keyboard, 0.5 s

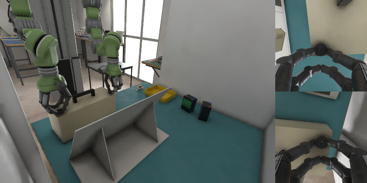R -312 330 459, 0 100 0, -54 0 -84, 21, tips 19 -17 146, 18 20 146, -18 5 142, -18 -6 142. L -112 330 666, 1 100 -1, -71 1 70, 19, tips 18 16 145, 18 -19 146, -18 -5 141, -18 5 141. Base. Camera 494, 3 45 89, 100 -7 0

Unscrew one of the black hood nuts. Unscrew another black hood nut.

R> a1 f1 s2 q7 x15 L> a1 w1 q7 x15 thumb 0 2 1 index 0 -3 3 middle 0 -3 3 ring 0 3 3
